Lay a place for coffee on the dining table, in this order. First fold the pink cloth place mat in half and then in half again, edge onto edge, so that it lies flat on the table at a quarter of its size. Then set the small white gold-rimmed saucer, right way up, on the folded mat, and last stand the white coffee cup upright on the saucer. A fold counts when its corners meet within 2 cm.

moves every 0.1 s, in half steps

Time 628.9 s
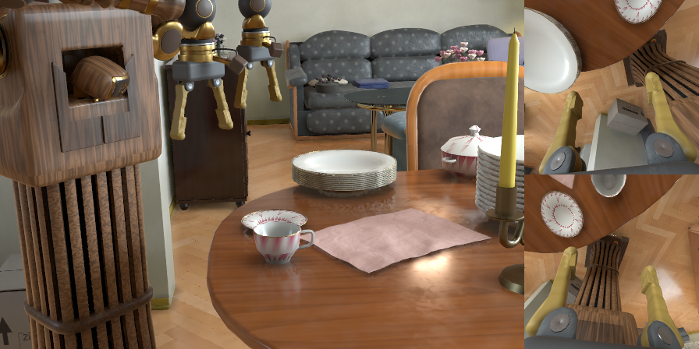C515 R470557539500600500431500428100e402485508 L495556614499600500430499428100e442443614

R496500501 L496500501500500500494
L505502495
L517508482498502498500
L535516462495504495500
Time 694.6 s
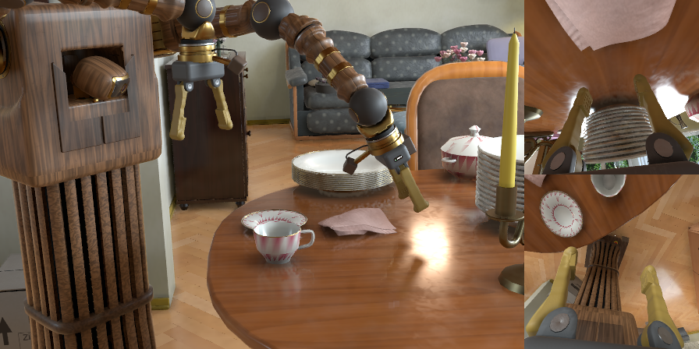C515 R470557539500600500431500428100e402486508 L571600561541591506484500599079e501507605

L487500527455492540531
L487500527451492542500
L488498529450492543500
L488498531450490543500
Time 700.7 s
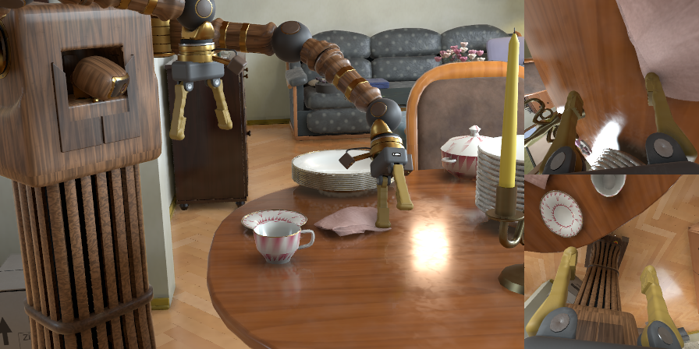C515 R470557539500600500431500428100e402486508 L559603546499580441479558579099e512521631

hold
L493482506
L493464507
L490446510502498500500
L485438517508496498500
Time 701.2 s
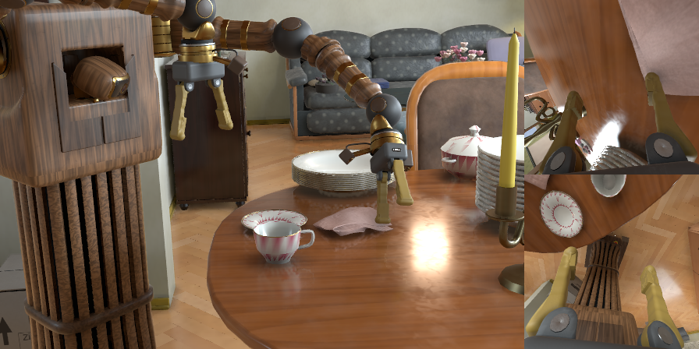C515 R470557539500600500431500428100e402486508 L558600546499581441479558579099e512518632

L467454537525492501500e496452482
L452474563542486504500
L437494584557480507500
L432504596563476508500
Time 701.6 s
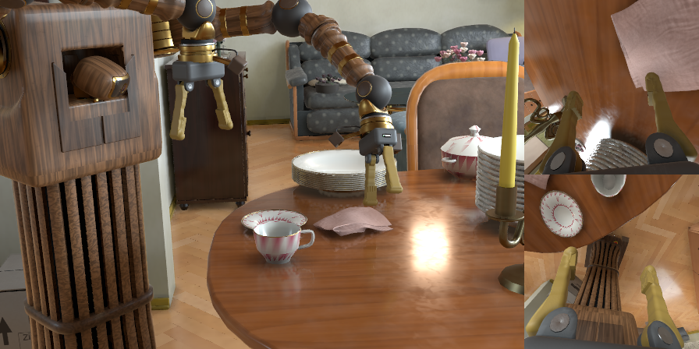C515 R470557539500600500431500428100e402486508 L554595551500587451475547584099e512505634

L430508600567474507500
L432508599566476505500
L441504590558478505500
L452502573547482503500
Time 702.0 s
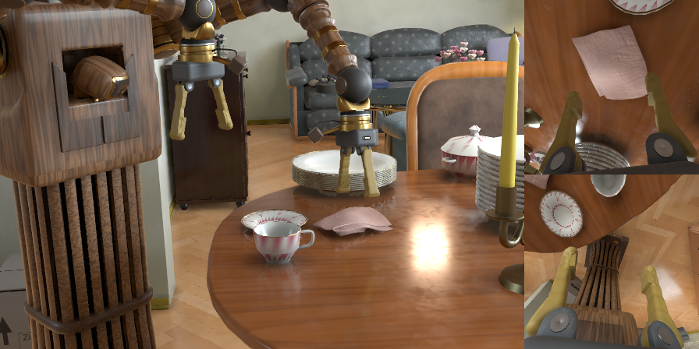C515 R470557539500600500431500428100e402486508 L544597566501598482462516591099e507492626

L467500548531488502500
hold
L490498512
L495498507504500501500
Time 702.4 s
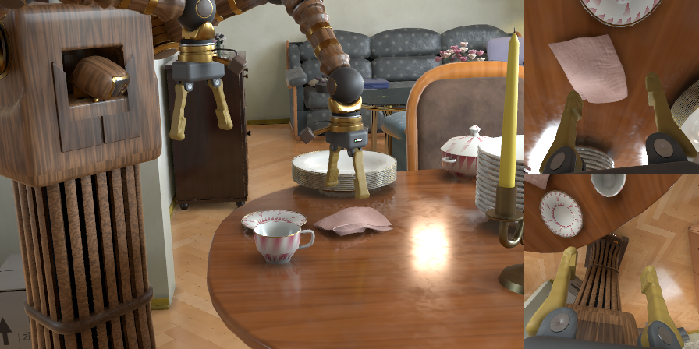C515 R470557539500600500431500428100e402486508 L539597573500600499456501590099e505489622

hold
hold
L496498503
L496500503498500498460
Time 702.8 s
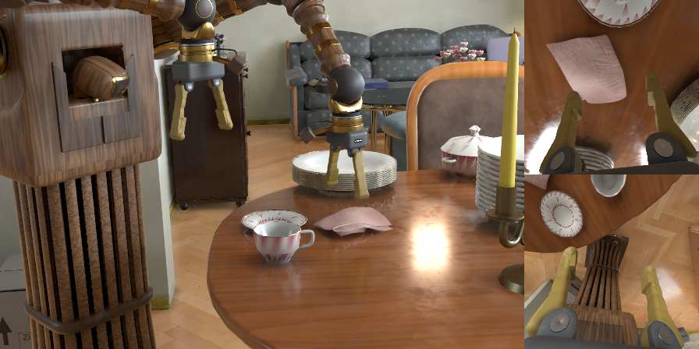C515 R470557539500600500431500428100e402485508 L539597573499600500456500590099e505489622

L496516509489500494460
L495532515482500489460
L495542517479500488465
L495542515482500489500
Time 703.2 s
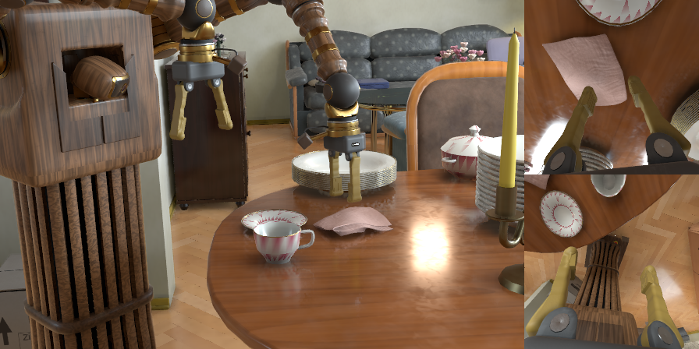C515 R470557539500600500431500428100e402485508 L539601574503600493456507589047e506489624

L494540509
L495538505
L496536503
L496532503
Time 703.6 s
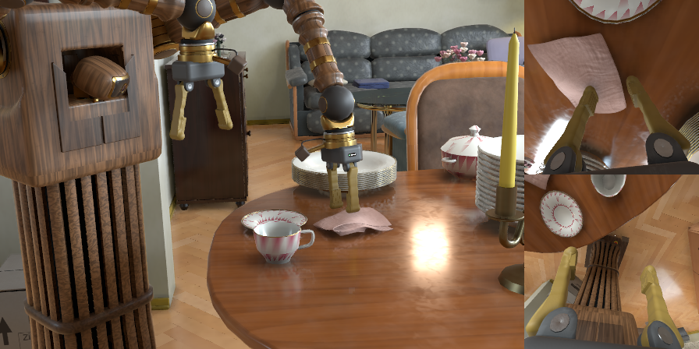C515 R470557539500600500431500428100e402486508 L539607575506599488456513589048e507492624

L496522503
hold
hold
hold
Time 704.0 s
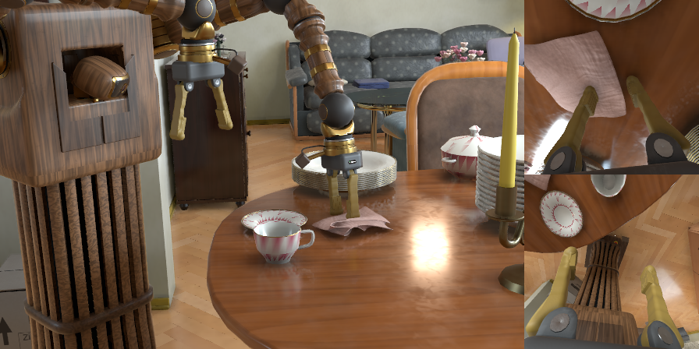C515 R470557539500600500431500428100e402485508 L539610575506599488456513589048e507494623

hold
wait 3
L496500501500500500488
hold
hold
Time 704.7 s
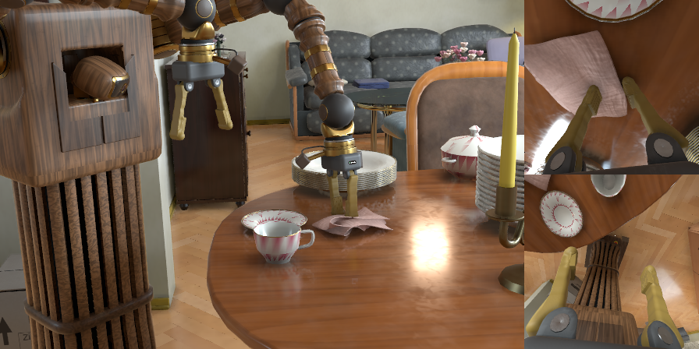C515 R470557539500600500431500428100e402485508 L539611575505599488456513589036e507495623

L496500503
hold
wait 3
L496500503500502498488
hold
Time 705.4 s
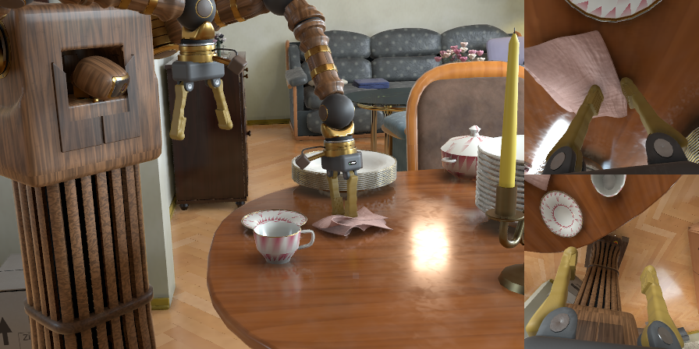C515 R470557539500600500431500428100e402486508 L539611575506599488456513589024e507495623

hold
hold
L496498501500500500500
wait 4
L502498489
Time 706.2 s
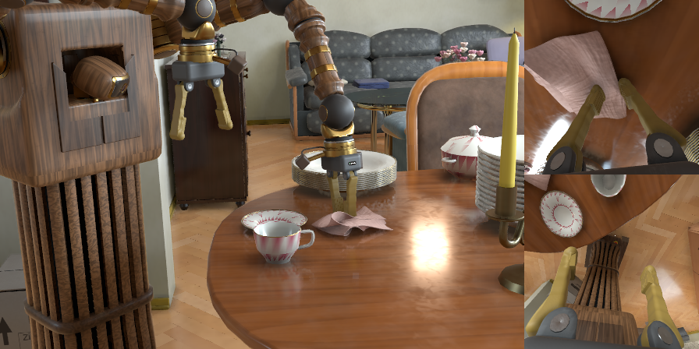C515 R470557539500600500431500428100e402486508 L539611575505599488456513589024e507495623

L508498478
L513498465
L514496460
L513490463
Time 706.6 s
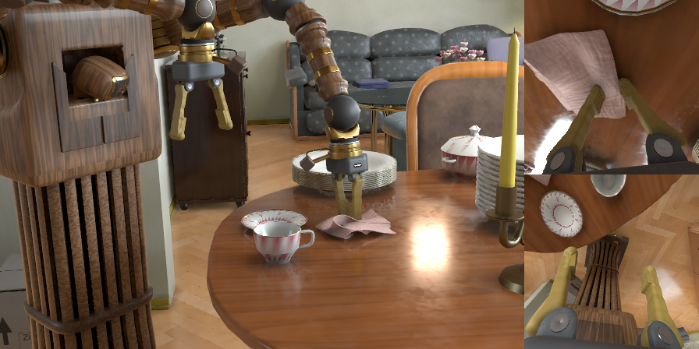C515 R470557539500600500431500428100e402485508 L541611570505599488456513589024e507498621

L509478474
L502462489495500497500
L499450504489500494500
L499454515475500487500
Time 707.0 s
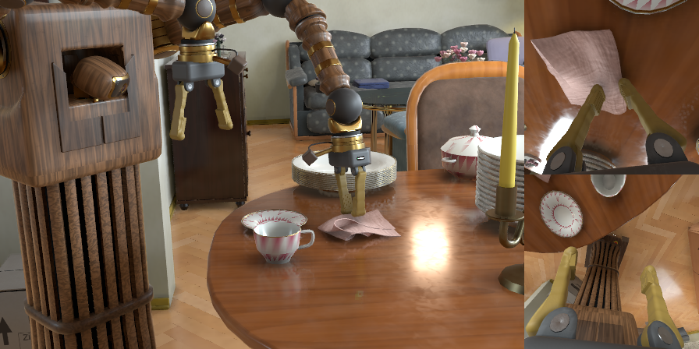C515 R470557539500600500431500428100e402485508 L542606568507599485457517589024e507496621

L502464520461500479500
L502474520450500475500
L502480520445500472500
L500480518441500473500
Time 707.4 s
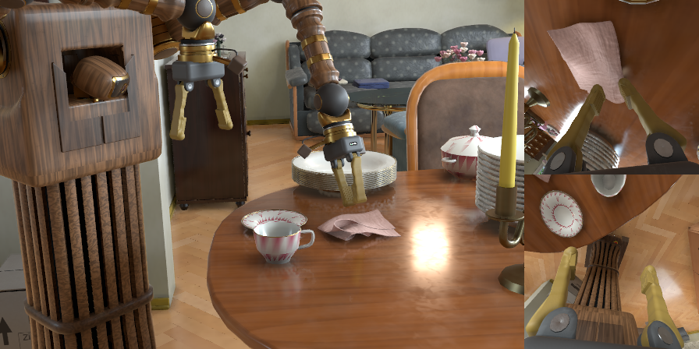C515 R470557539500600500431500428100e402486508 L543602571519590461460543581024e507488629

L500482518441502473500
L500486518444502475500
L501492516450500475500
L498506513464500483500
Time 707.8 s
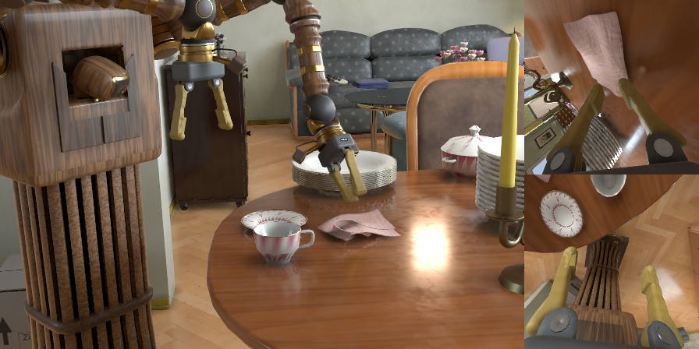C515 R470557539500600500431500428100e402486508 L544600573530572438468569565024e508489635

L498516509
L497516505
hold
hold
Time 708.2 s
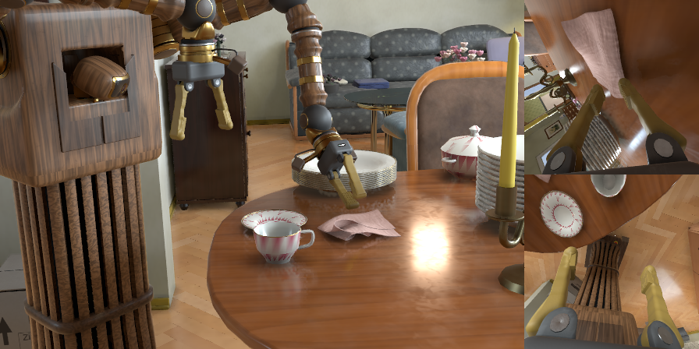C515 R470557539500600500431500428100e402486508 L545603574532567433470574560024e510494638

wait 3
L494498501
L494498499
hold
L494498499
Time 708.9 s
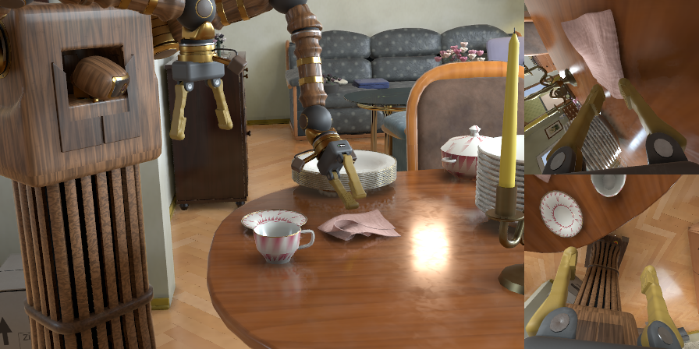C515 R470557539500600500431500428100e402485508 L544603574532567433470574560024e510495637

hold
hold
hold
L485502495500500498520
L478506490
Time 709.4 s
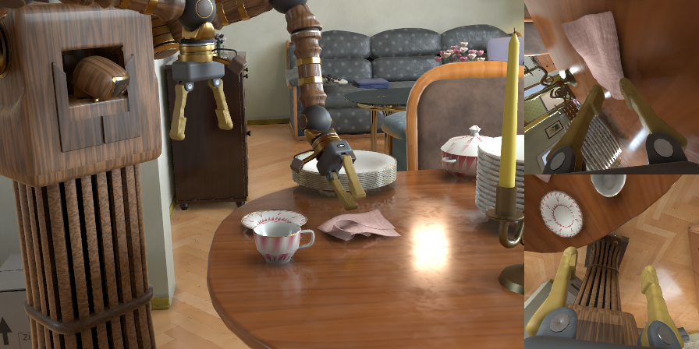C515 R470557539500600500431500428100e402486508 L544603573532567433471574560032e510494637

L474512485
L480514482
L488512482498500500500
L496508480
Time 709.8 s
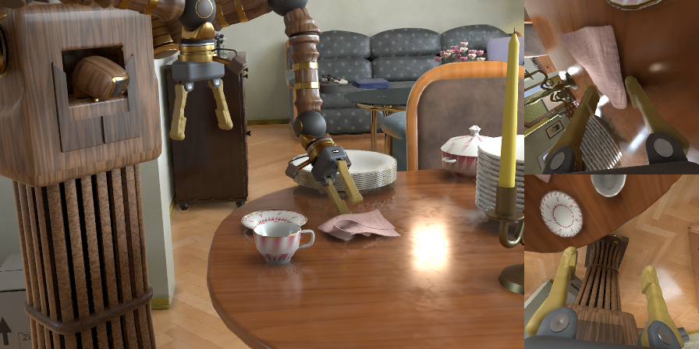C515 R470557539500600500431500428100e402486508 L541606570533567433471574560044e510496632

L504500481496500499500
L506494480493500495500
L508488480489500494500
L506484480484500491500
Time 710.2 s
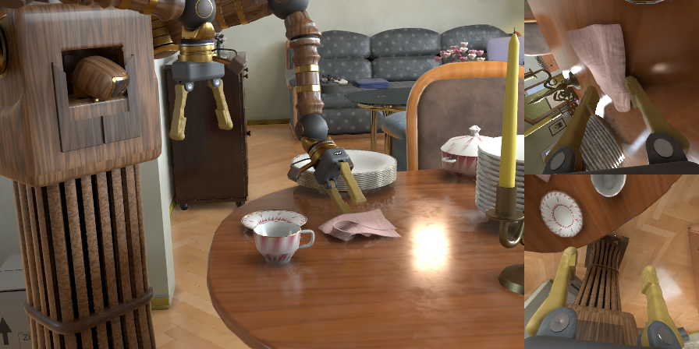C515 R470557539500600500431500428100e402485508 L543605567534564431472577557044e510498631

L506480480480500490500
L506478480478500490500
L506476480478500490500
L507476482478500490500
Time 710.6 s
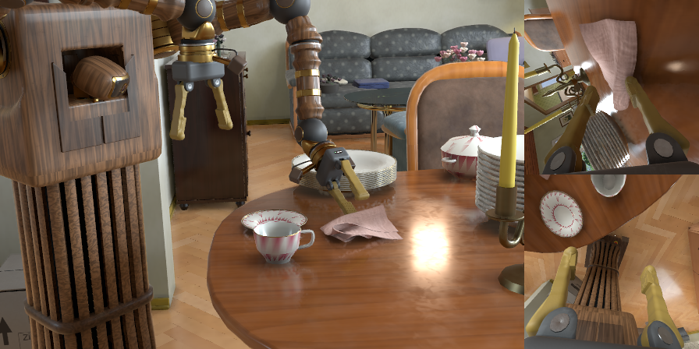C515 R470557539500600500431500428100e402485508 L544602564537554424476584548044e511500632

L507474482479500488500
L507474484479500488500e506538501
L507474484480500490500
L505476487480500490500
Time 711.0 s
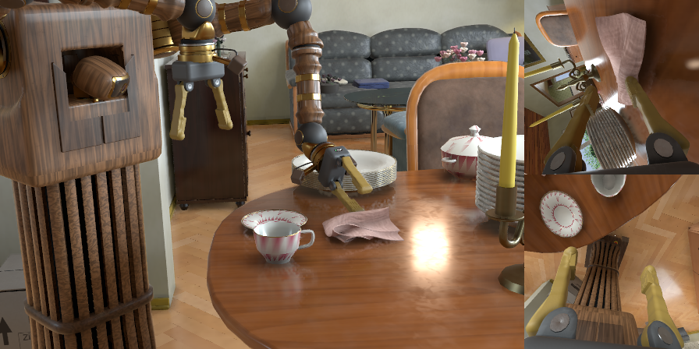C515 R470557539500600500431500428100e402485508 L546599561540544420480590540044e512503634

L502482491
hold
hold
L498496500
hold
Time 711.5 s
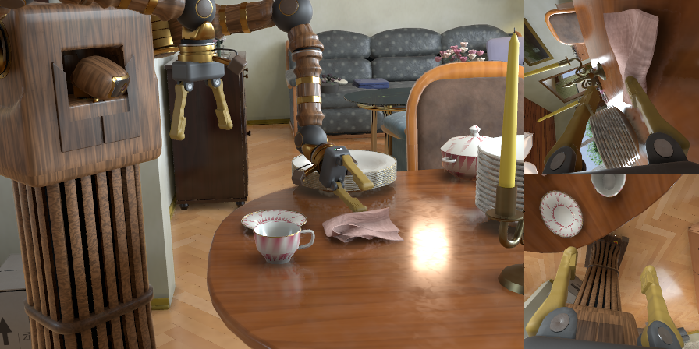C515 R470557539500600500431500428100e402485508 L546597560541538417483593534044e512505635

hold
L494504511502502502500
L493510524507500503500
L492516532511500506500
L493520534513500505500
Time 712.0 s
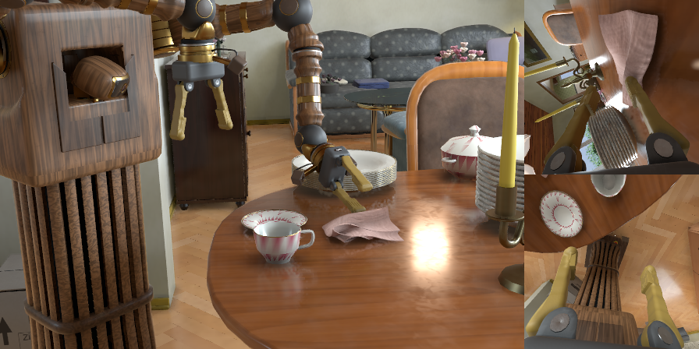C515 R470557539500600500431500428100e402485508 L546598562540541418482591536044e512505636

L493524528511500506500
L492526522511500506500
L493528518511500506500
L495526513511500504500
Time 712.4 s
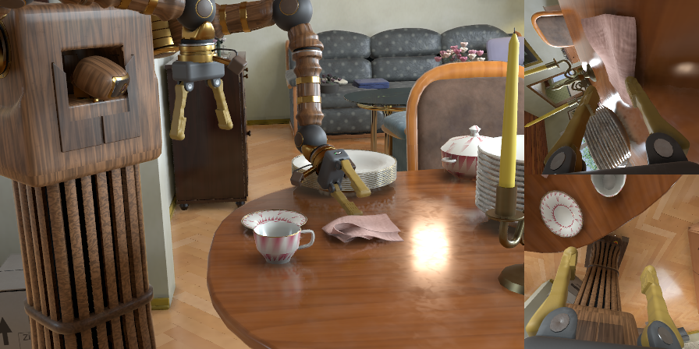C515 R470557539500600500431500428100e402485508 L545602565539546420479589541044e512505636

L496518509
hold
L496502503502500502500
hold
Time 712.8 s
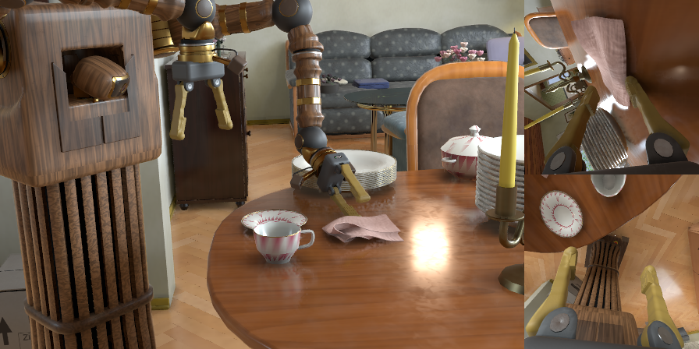C515 R470557539500600500431500428100e402485508 L545605566538550422478587545043e512505635

hold
hold
L500498498498500498500
L503498493495502497500
L503498487493502497500
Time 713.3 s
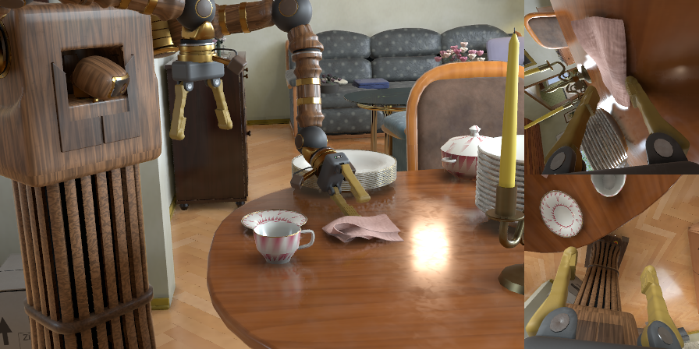C515 R470557539500600500431500428100e402485508 L545605566538550422478587545043e512505635

L507498484491500496500
L505498483491500496500
L505500485491500496500
hold
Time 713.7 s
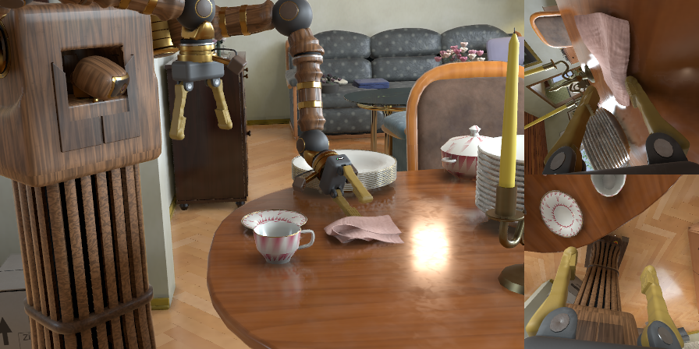C515 R470557539500600500431500428100e402485508 L546605564539546420480589541043e512508634

L501500494
hold
hold
L496486503505500503500
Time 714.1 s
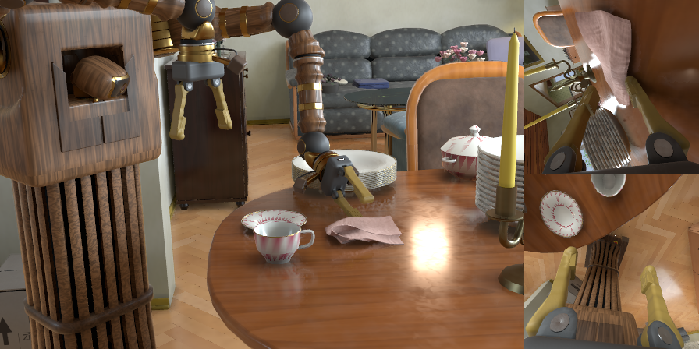C515 R470557539500600500431500428100e402486508 L547605563539544419480590540043e512508634

L493472507511500506500
L492456510519496512500
L488450511524490518500
L484460503526476527500
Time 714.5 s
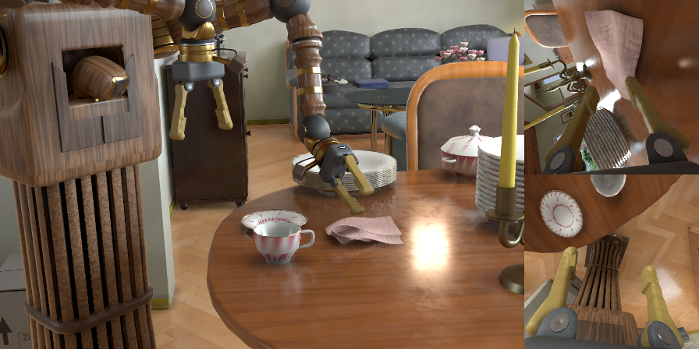C515 R470557539500600500431500428100e402486508 L546600564538552424475585546044e511500634

L480474494526464536500
L476486484525452542500
L476492480525448544500
L475494478526444546500
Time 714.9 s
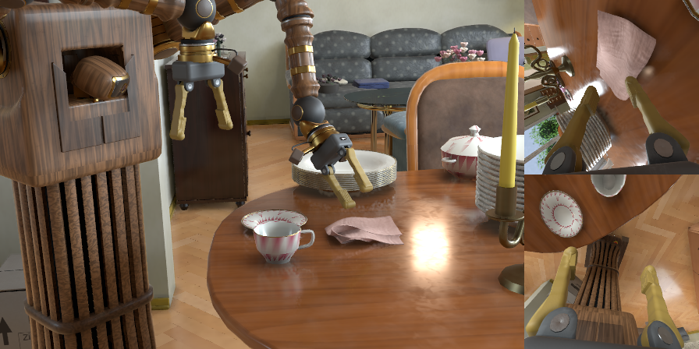C515 R470557539500600500431500428100e402486508 L543597562540572443445568548044e505488623

L477496478526444546500
L475494478526442546500
L475494478523442544500
L473494479523442544500
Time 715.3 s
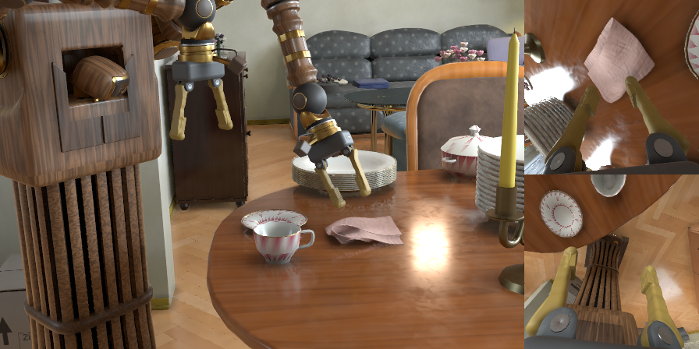C515 R470557539500600500431500428100e402485508 L540597558534587466418546534044e494481608

L473494477523444544500
L473494477523444544500
L471494477524444546500
L471492477523444544500
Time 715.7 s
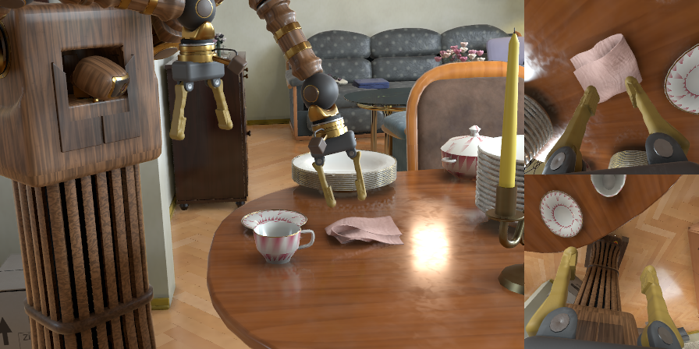C515 R470557539500600500431500428100e402485508 L537596554519597486403521511044e485483596

L471492479523448542500
L473492485522456536500
L478494490516466527500
L483496497510480518500
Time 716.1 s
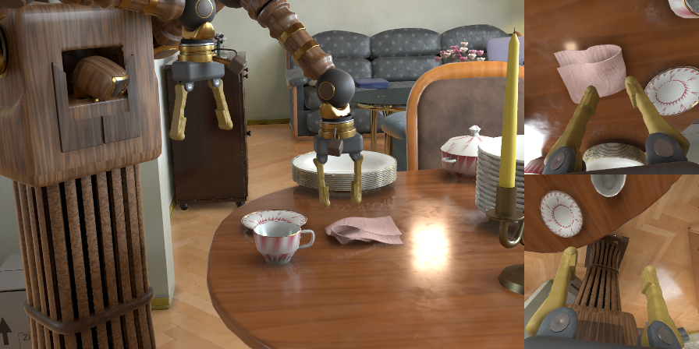C515 R470557539500600500431500428100e402485508 L533595551502600499401502489044e482490590

hold
L495498503
L496498503500498500500
hold
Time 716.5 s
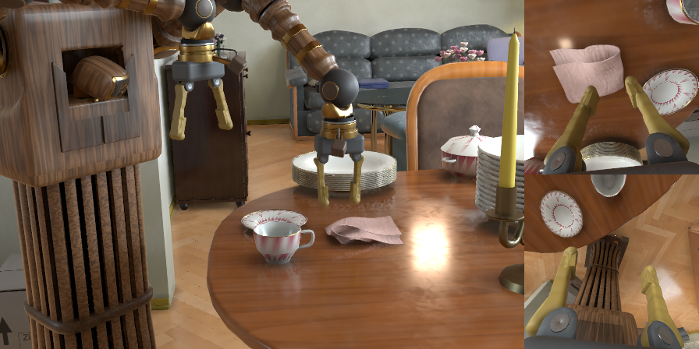C515 R470557539500600500431500428100e402485508 L533595551500600500401500486044e483491589

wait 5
L499498504
hold
hold
hold
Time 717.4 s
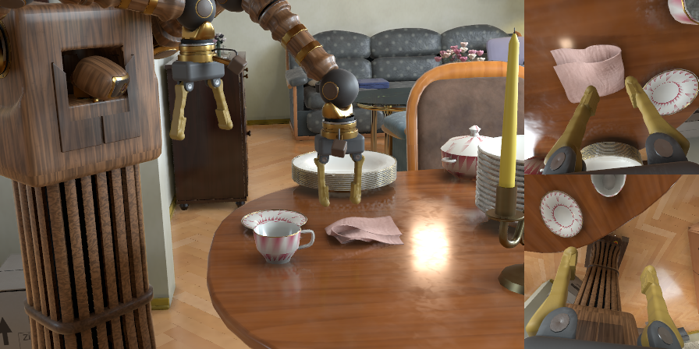C515 R470557539500600500431500428100e402485508 L533596551500600500401500486044e483491589

hold
L505510505500500500528
L516526507500498500500
L526542509
L529550511
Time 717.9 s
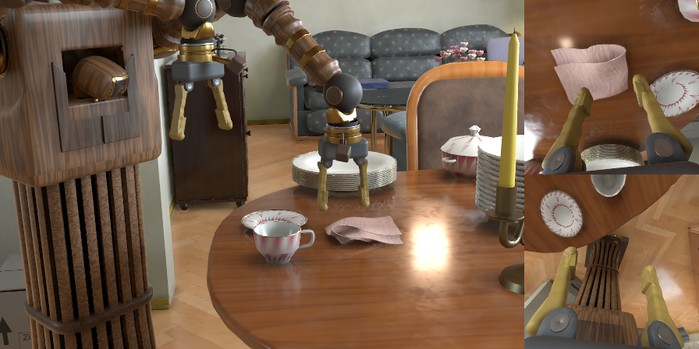C515 R470557539500600500431500428100e402485508 L535598551500600500401500485066e485495589

L522548510500498500500
L514542507
L506536507
L499532506
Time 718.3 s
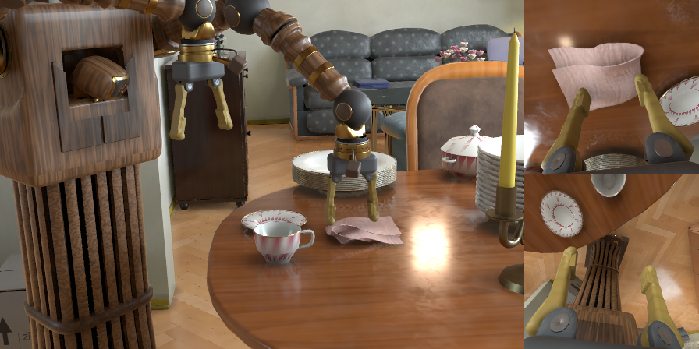C515 R470557539500600500431500428100e402485508 L539605552499600501401499484072e488504590

L495530505
L495526505
L493518506
L495508505
